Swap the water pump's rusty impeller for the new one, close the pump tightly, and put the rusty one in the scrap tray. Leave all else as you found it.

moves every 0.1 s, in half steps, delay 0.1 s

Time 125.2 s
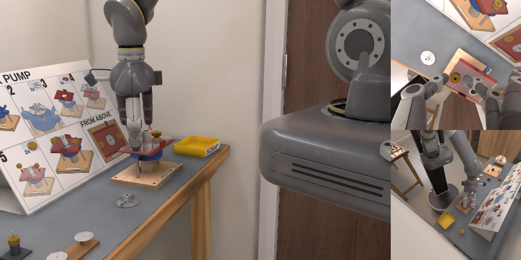C516 R466566466500600500488500599032t500472676i530622659m500527678r470620661e530428434

Rr500505496
hold
hold
Rt500505500i500502498m500495500
R500500500500498500500
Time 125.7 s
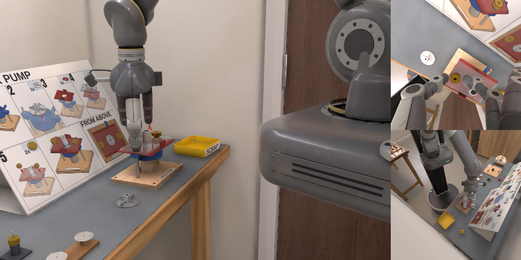C516 R466566466500600500488500599030t500472676i530622659m500526678r470624657e530429434

Rm500495500
R502500502500498500500t500499500i500503497m500495500
R502500502500496500500t500499500m500495500
R500500502500486500500m500494500
R500498500500448500500t500505499i500503497m500494498r500499501e511504518
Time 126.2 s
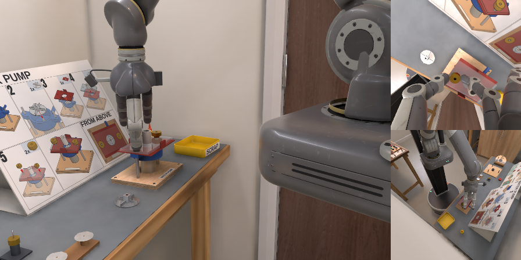C516 R466566467500600500482500598023t500473676i530621660m500520679r470625657e530429435

R500498498500410500500t500514496i500500499m500483493r500496503
R500498498500392500500t500521492i500497503m500472486r500493506
R498498498500390500500t500521492i500494505m500470485r500493506
R498496500500390500500t500521492i500494505m500469485r500492506
R500496500500388500500i500493505r500492506
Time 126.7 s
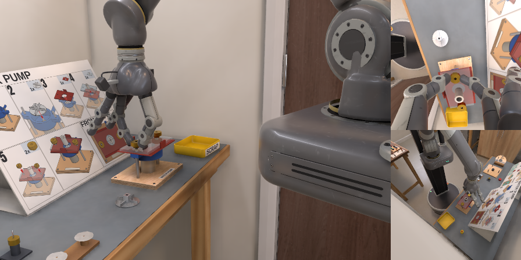C516 R466566466500600500414500550019t500477676i530616665m500519678r470618663e534430440

R499498494500390500500r500492506
R498498490500392500500t500519492i500496503r500492505e522510528
R499498494500394500500i500495503r500493505e521512532
R501500496500398500500
R505504493498432498500t500515494i500499501m500471486r500496502
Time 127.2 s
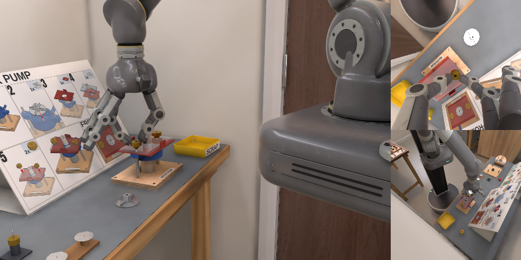C516 R464564467499600501418499443002t500486672i530606671m500512676r470607671e540432448

R511510496498474498500i500498501m500478489r500502499
R510510498
Rt500511495i500499500m500476488r500499500
Ri500498501r500499500
Ri500497502r500499501
Ri500495502r500496502
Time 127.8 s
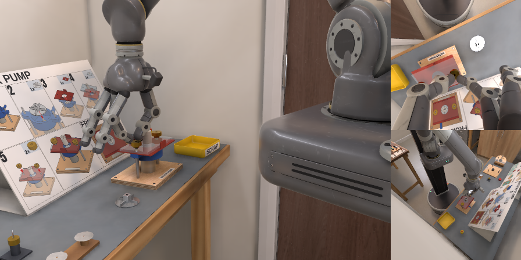C516 R464564466498600501425499434002t500486673i530604672m500512676r470605672e541433449

Ri500497501r500496502
Rr500502499
Ri500496502
Rr500505497
R510508498t500507497i500501499m500483491r500505496
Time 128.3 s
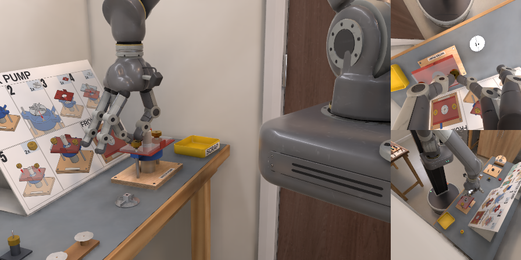C516 R464564466498600501425499434002t500486673i530598675m500512676r470604673e541433449

R510506498t500496501i500516491m500499498r500513491
R510500498t500486503i500523485m500513502r500523483
R510494498t500483504i500522484m500516503
R504488499500506498500t500483503i500514489m500516503r500511491
R498482500500516500500t500492501m500508501r500505496
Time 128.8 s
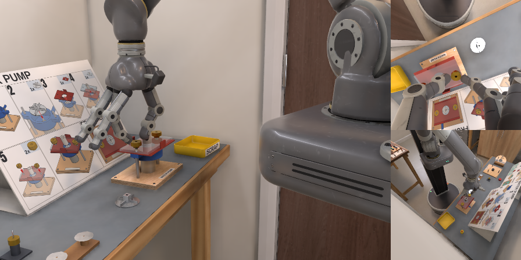C516 R466563466499600500424500435026t500474675i530620661m500524678r470621660e542432449

R498484500500534500500t500498500m500502500r500503497
R502488502500552500500r500502498
R500492502498570500500
R498494500498584500500r500503497
R500496500500592500500
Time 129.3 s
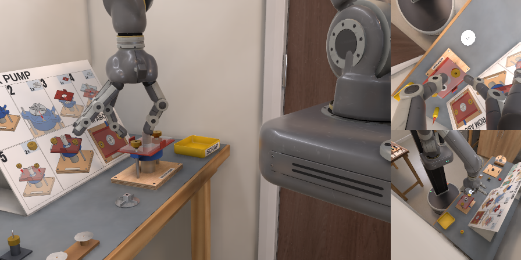C516 R465559466500600500403499477035t500469676i530625657m500528678r470623659e541430444

R502496500500592500500
R502496500500592500500
R502496502500592500500e493496483
R500496500500592500500
R500496500500592500500
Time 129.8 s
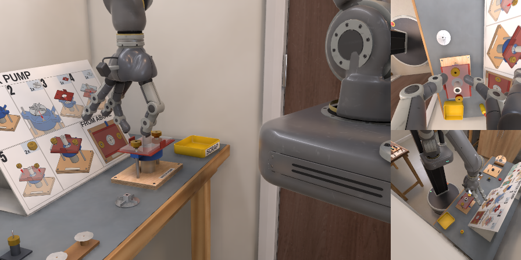C516 R466558467500600500427500568035t500469676i530625657m500528678r470622659e537427437

R500498500500586500500
R502502500500578500500
R502506500500562500500
R500508500500542500500
R500510500500522500500
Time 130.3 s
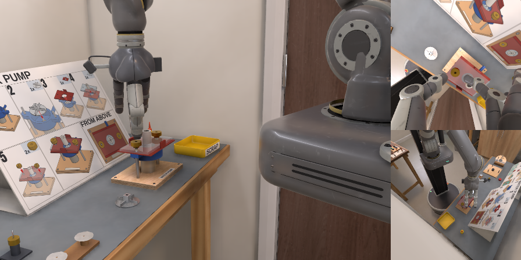C516 R466559466500600500481500598035t500469676i530625657m500528678r470622659e534426433

R500508500500508500500
R500506500
R500502500
hold
hold
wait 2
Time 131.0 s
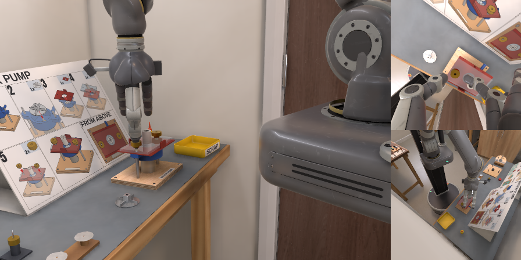C516 R466560467500600500487500599035t500469676i530625657m500528678r470622659e533427433

hold
R500502500t500501500m500498500r500502498
R500506500t500505499i500497503m500491498r500501499
R500510500t500502499i500499500m500496499r500502498
R500512500t500507498i500496503m500490497r500500499
R500514500t500499500i500501499m500504501r500505496
R500514500t500498501i500503497r500505496
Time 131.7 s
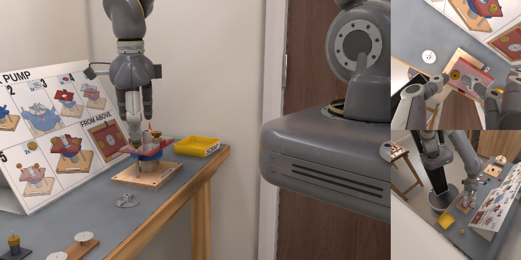C516 R466563467500600500487500599023t500474674i530618663m500520676r470619662e532428434

R500512500i500503497r500505496
R500512500i500505496r500503497
R500510500i500505496
R500506500i500505496r500502498
Ri500504496
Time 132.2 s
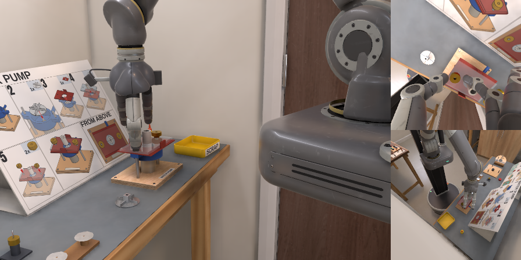C516 R466566467500600500487500599031t500471676i530622660m500526678r470622660e531429435

hold
hold
Rt500504500m500496500r500502498
hold
Rt500505500m500496500
R500500500500498500500t500499500m500496500
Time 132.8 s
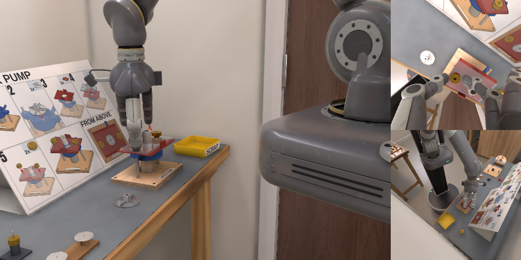C516 R466566467500600500487500599027t500473676i530621661m500524678r470622659e531429435

R500500500500494500500t500499500m500496500
R500500502500486500500m500496500
R500500500500448500500m500501500
R500498500500410500500t500508497i500502498m500490496r500501499
R500498500500394500500t500516495i500499501m500478491r500498502e522506530
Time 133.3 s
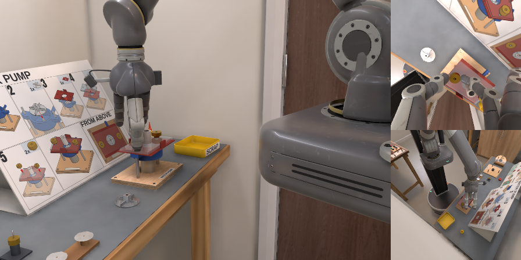C516 R465566467500600500468500595024t500473676i530621661m500520678r470622660e531429436

R500498500500390500500t500521492i500495504m500470486r500494505
R500498500500390500500i500493505r500492506
R500498498500392500500i500492506r500491506
R497498491498394500500i500492505r500493505
R498498490498394500500t500516494i500492505m500471486r500492505
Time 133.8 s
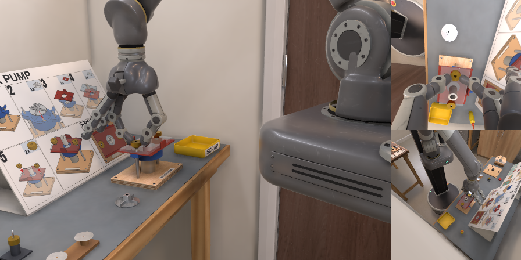C516 R466565468500600500401500512016t500478674i530612667m500518677r470611668e538432445

R501500494500394500500i500494504r500492505
R505508495500398498500t500511496i500494504m500481491e517514531
R507508497500428498500i500496502m500480491r500496502
R508510499498470500500t500509497i500499500m500480491r500497502
Ri500499500m500479490r500497502
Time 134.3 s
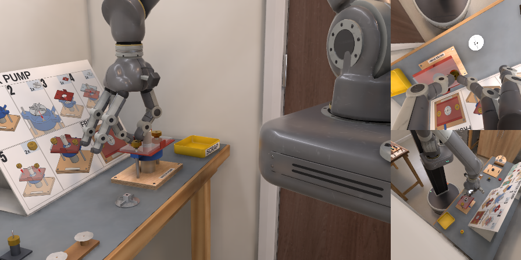C516 R465564466499600501423500436003t500485672i530603673m500512675r470603673e541433450

Rt500509496i500497501m500478489r500497501
Ri500495502r500499500
Ri500495502r500499500
Ri500495502r500496501
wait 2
R506508499i500501500m500479490
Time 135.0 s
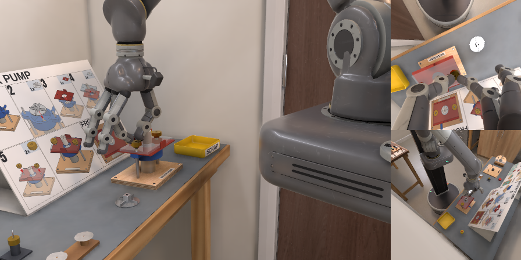C516 R465564466499600500425499434003t500486672i530595676m500512675r470595676e542434450

R506504499t500501499i500510495m500489495r500510496
R506498499t500490503i500517491m500506501r500520489
R506492499t500484504i500524484m500515503r500522486
R506484501500508498500i500519487m500517503r500516489
R502482500500518498500i500513490m500512502r500512490
R498486500500536500500i500506495m500504501
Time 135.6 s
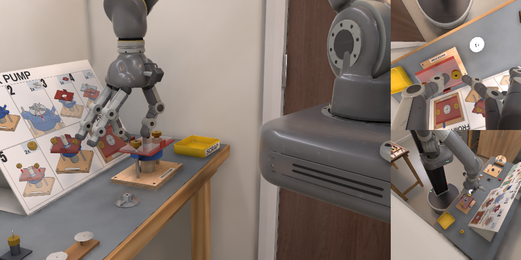C516 R466561466500600500420500439032t500471676i530623659m500527678r470622659e543432448

R500490500500556500500
R500492500500574500500i500502498r500503497
R500494500500588500500i500503497r500503497
R500496500498592500500r500503497
R500496502498592500500r500503497
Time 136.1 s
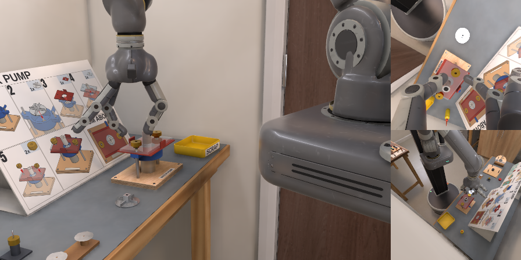C516 R465559466500600500400500498034t500470676i530622659m500528678r470619662e541429443

R500496502500592500500i500504496r500506494
R500496500500592500500r500507494
R502496500500592500500e493494483
R502496500500592500500r500503497
R502500500500586500500r500503497
